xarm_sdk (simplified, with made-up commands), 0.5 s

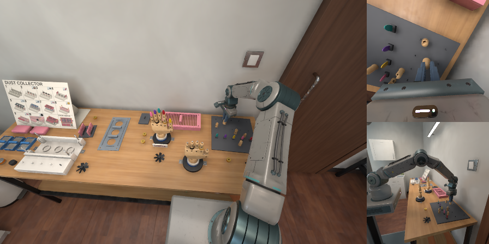R 692 -45 60, 0 0 -100, 91 42 0, 11. Base. Camera 2 158 784, 66 7 -75, 10 -99 0
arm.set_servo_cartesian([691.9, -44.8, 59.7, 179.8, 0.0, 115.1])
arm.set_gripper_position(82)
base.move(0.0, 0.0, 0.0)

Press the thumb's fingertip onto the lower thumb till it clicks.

arm.set_servo_cartesian([690.9, -44.5, 71.0, 179.8, -0.1, 115.1])
arm.set_gripper_position(0)
